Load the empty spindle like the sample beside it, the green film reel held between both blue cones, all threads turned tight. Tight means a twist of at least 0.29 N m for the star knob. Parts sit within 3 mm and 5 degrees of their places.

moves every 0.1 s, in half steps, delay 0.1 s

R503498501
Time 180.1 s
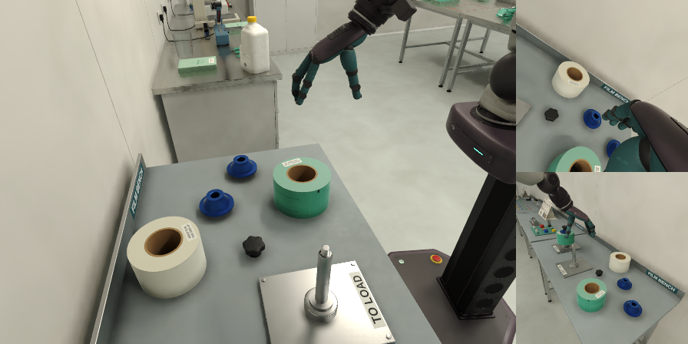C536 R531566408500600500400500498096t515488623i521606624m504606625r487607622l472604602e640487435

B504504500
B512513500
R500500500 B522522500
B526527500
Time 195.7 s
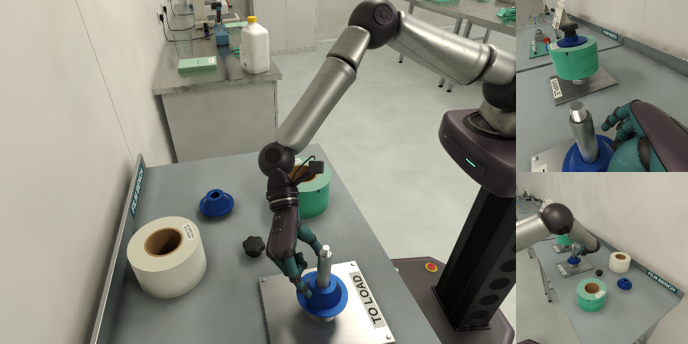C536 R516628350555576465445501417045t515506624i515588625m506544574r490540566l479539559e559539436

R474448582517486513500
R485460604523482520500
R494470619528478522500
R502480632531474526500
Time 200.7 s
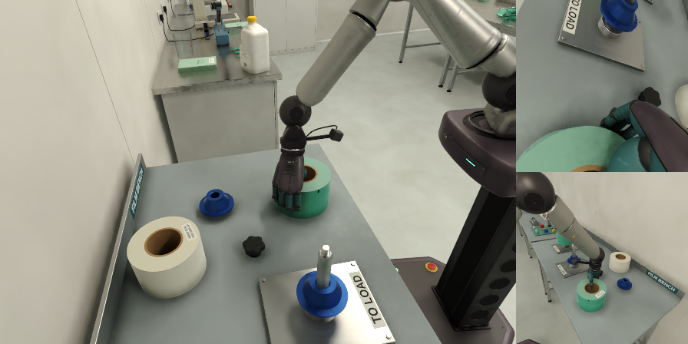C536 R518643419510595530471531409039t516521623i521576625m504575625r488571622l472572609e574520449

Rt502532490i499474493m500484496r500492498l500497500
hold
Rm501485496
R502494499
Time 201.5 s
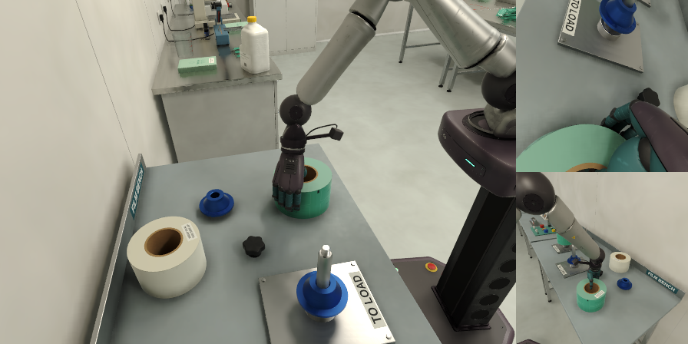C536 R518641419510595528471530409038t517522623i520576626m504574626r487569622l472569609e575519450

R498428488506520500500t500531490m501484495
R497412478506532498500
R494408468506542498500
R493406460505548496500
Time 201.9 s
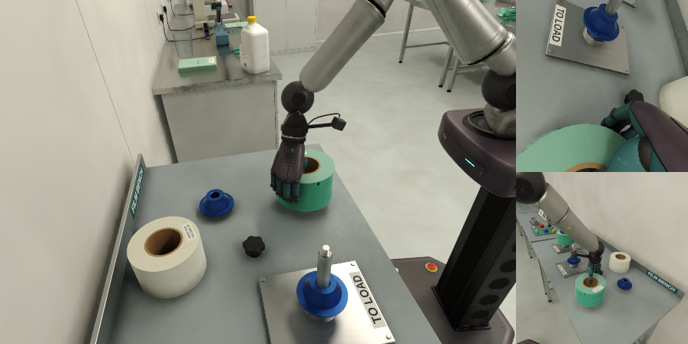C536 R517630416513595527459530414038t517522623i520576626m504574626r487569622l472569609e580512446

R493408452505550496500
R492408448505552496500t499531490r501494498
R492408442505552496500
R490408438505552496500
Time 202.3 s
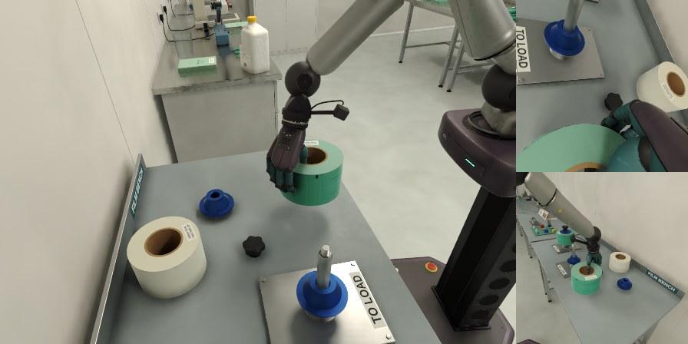C536 R516617408521595522436530429038t517522623i520576626m504574626r487569621l472569609e587504435

R491408432503552497500
R489410428503552497500
R491412425503552497500
R490416423505552496500t498531490
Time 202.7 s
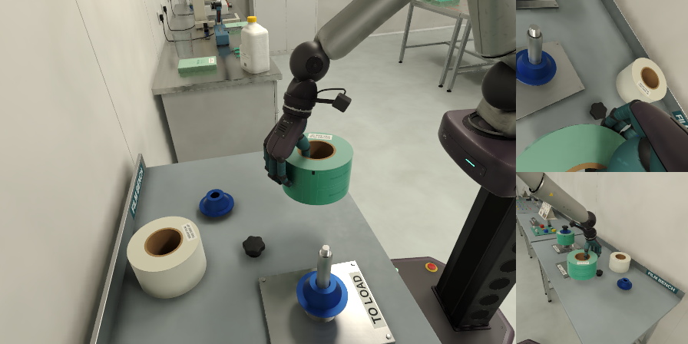C536 R514604396526595515419530450038t516522623i520576626m504574626r487569621l472569609e594499424

R489418421503552495500
R489426421503552495500
R489432421503552495500
R490440423503552495500
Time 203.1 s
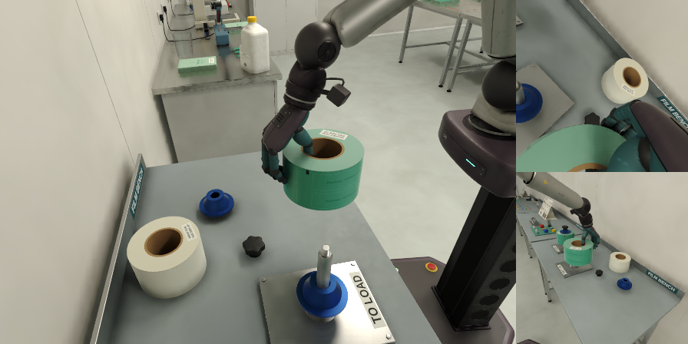C536 R512593383529595507408530475038t516522623i520576626m504574626r487569621l472569609e598498415

R492448423502552493500e499514433
R493458425500552494500
R493468427500552494500
R492480431501552496500
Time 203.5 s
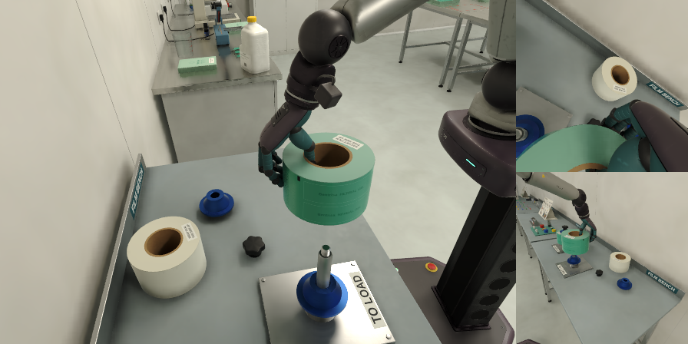C536 R510588370530595499405530502038t516522623i520576626m504574626r487569621l472569609e599499405

R492488437501552496500
R494496443498552494500
R494500449498552494500
R497502459498550494500t498530490m501484494
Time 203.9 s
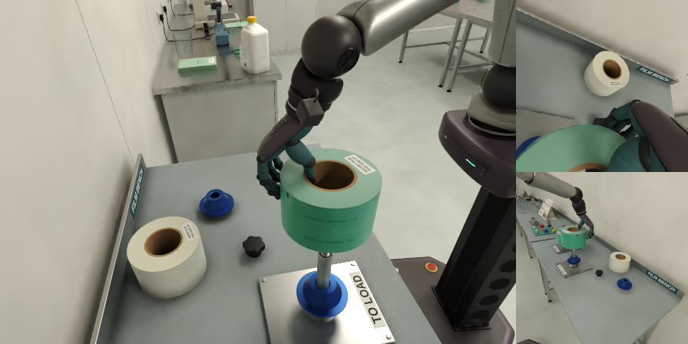C536 R509588360529595490409530530038t516522623i520576626m504574626r487569621l472569609e597503395

R498504467498544494500
R500500479498532494500
hold
hold
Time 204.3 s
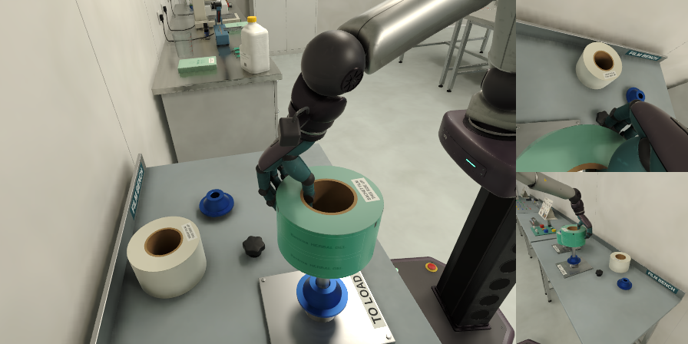C536 R508590355526595485417530547038t516522623i520576626m504574626r487569621l472569609e596507390

R501490504496502493500
hold
R501490504495500491500
hold
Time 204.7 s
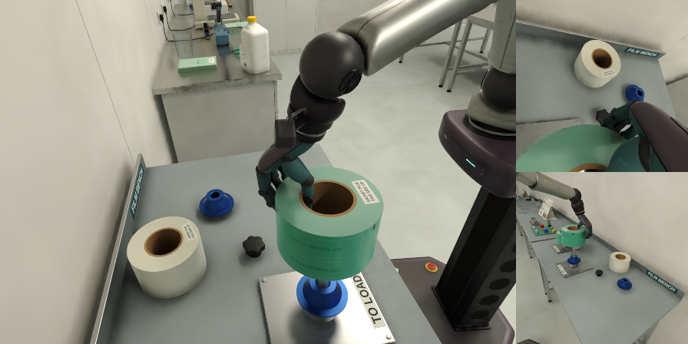C536 R508590355527595484418531548038t515522623i520576626m504574626r487569621l472569609e596507390

hold
hold
R507488502496496495500t497530491m501483494
R511490501496494495500
R511500501
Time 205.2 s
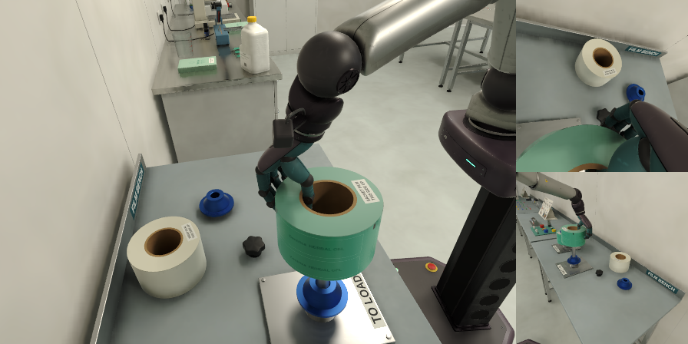C536 R508590354528595484418532547038t515522623i520576626m504574626r487569621l472569609e596507390

R507512502
R503532503
R501548504
R503566503
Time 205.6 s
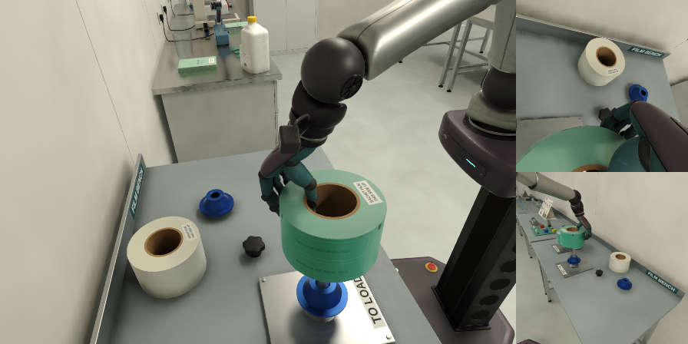C536 R509594354528595485417532545038t514522623i520575626m504574626r487570621l472569609e595508389

R503576503496500495500
R503580503
R501582504
R501574504
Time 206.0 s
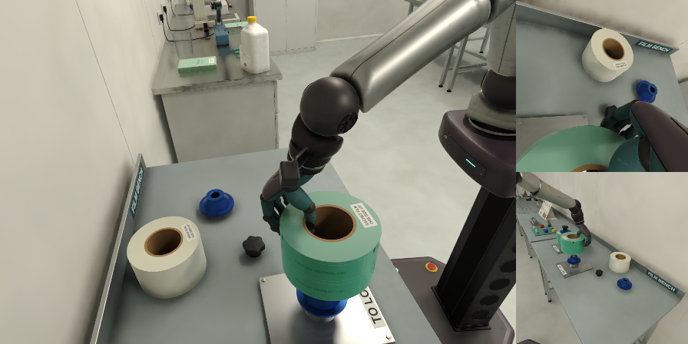C536 R509608354529595484417533545038t514522623i520575626m504574626r487570621l472569609e592512386

R501568504
R501554504
R503544503
R503532503
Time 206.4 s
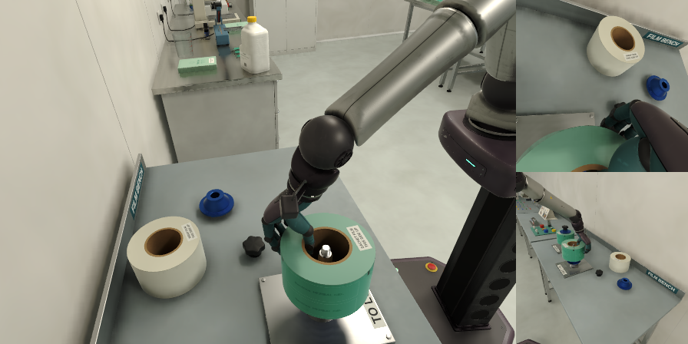C536 R509620354529595484417533545038t514522623i520575626m504574626r487570621l472569609e589516384

R503524503
R501518504t500530491
R501516504
R501510504
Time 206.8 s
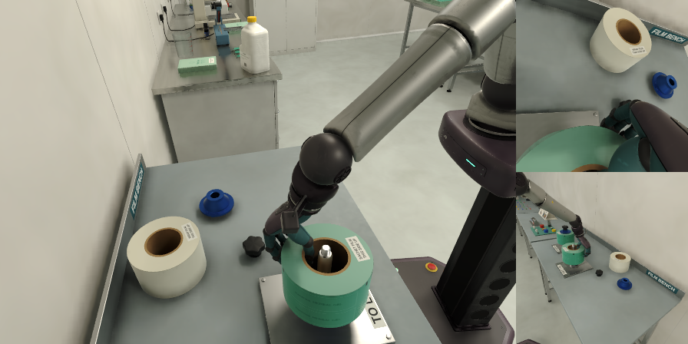C536 R509626354528595484417532545038t514522623i520575626m504574626r487569621l472569609e587519382

R504518501500500500500t499523494i500480495m500487495r501495499
R504510501t499508499i500493499m500495499r500498500
Rt499499500i500501500m500501500r500501500l500501500
Rt499497500i500503500m501503500r500504500l500504500
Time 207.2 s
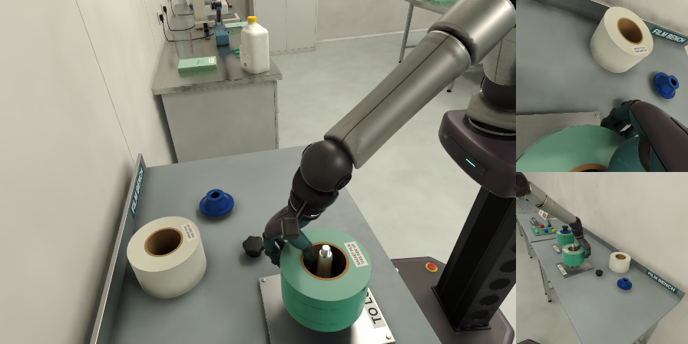C536 R509627354526595485416530546040t515521624i521576626m504575626r487569621l472569609e587519381

Rt499496500i500505500m500505500r500506500l500506500
Rt500490500i500510500m500510500r500512500l500516500
Rt500489501r500512500
Ri500503500m500504500
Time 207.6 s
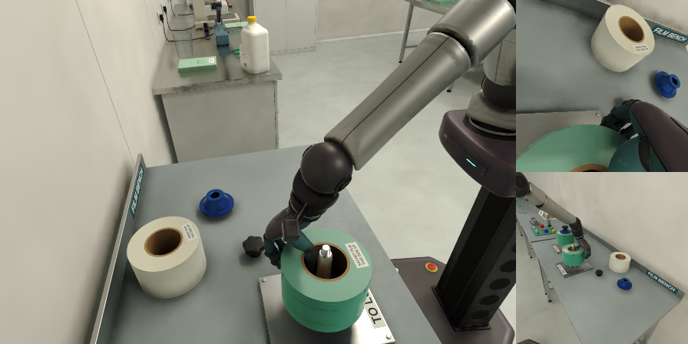C536 R509628354528595485417532545055t515513624i521584626m504583626r487579622l472581610e586520381

Rt500498501i500498500r500503500
Rl501500500
Rm500499500
hold
hold
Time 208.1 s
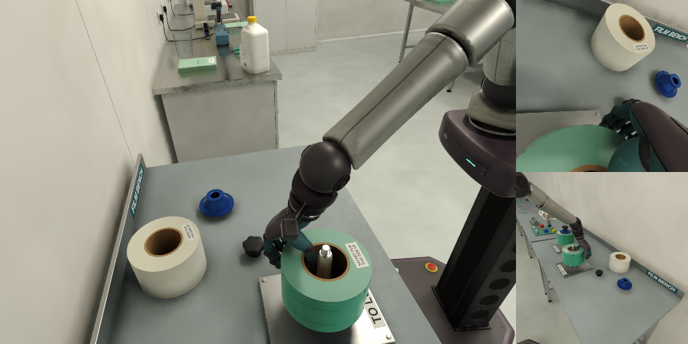C536 R509628354528595484417532545059t515510625i521584626m504584626r487584622l473586610e586520382

R503482501t500496499i500503500m500503500r500503500l500502500
R503464501t500495499
R503438501l500502500
R503418503t500494500
R503398501l500501500
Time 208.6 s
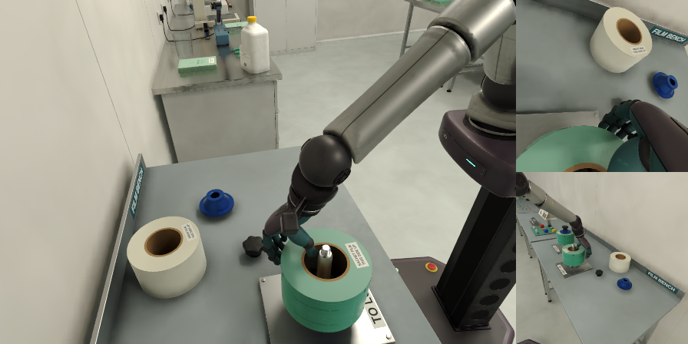C536 R509623354528595484417532545063t515509624i521587626m504587626r487587622l472589609e589517383

R501392504
R495400516502498499500t500494500
R483418533506496500500t500497500
R465444555511492501500t500502500
